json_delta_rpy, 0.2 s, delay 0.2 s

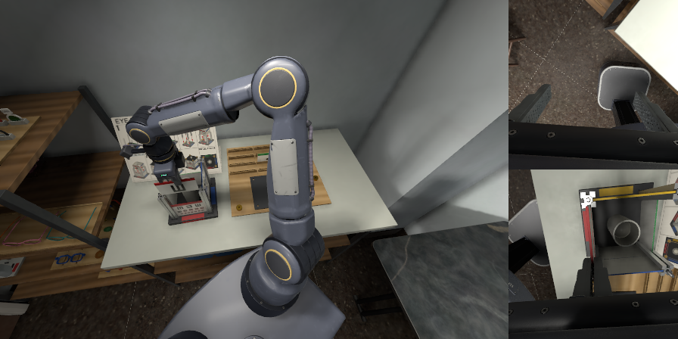R 452 -104 1094, 0 0 -100, 85 -52 0, 2. L 423 331 1174, 0 0 -100, 0 -100 0, 110. Base. Head -42 52. Camera 28 -50 1602, 46 -41 -79, -67 -74 0

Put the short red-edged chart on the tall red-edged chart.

{"right": {"position": {"x": 0.4, "y": -0.5, "z": -4.0}, "grip": 0.00}}
